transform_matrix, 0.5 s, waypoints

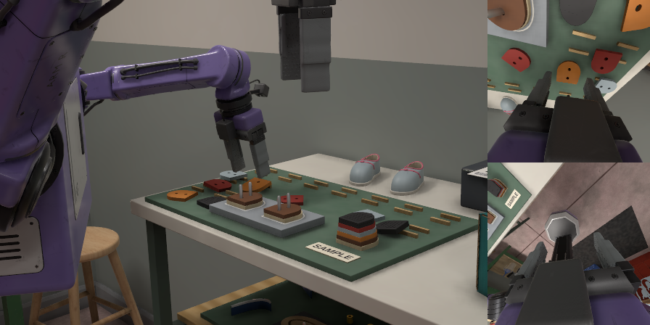R 393 -159 1178, 0 0 -100, 0 -100 0, 94. L 420 449 921, 20 12 -97, -54 84 -1, 65. Camera 219 -910 1274, 13 96 -24, 99 -15 -4
right matrix: 1.000 -0.001 -0.001 0.393 -0.001 -1.000 0.001 -0.159 -0.001 -0.001 -1.000 1.178; gripper: 0.094
left matrix: -0.820 -0.536 0.199 0.420 -0.523 0.844 0.119 0.449 -0.232 -0.006 -0.973 0.921; gripper: 0.065

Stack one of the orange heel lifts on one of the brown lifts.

right matrix: 1.000 -0.001 -0.001 0.393 -0.001 -1.000 0.000 -0.159 -0.001 0.000 -1.000 1.178
left matrix: -0.814 -0.544 0.206 0.426 -0.531 0.839 0.118 0.452 -0.237 -0.013 -0.971 0.889
